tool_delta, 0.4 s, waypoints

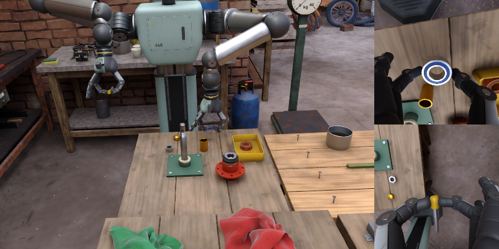R -338 503 1223, 0 96 -28, -100 0 0, 8, tips 0 -17 129, 23 78 145, 0 9 130, -23 78 145. L 72 705 1267, 0 100 1, 98 0 -22, 46, tips 0 33 145, 23 -79 144, 0 -31 146, -23 -88 141. Base. Camera 1544, -2 47 88, 100 5 0

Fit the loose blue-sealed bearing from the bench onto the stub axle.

R500500500501500500492t500510495i500501500m500486492r500501500 L425475421499500500485t500491498i500502500m500514496r500504502 B500500500
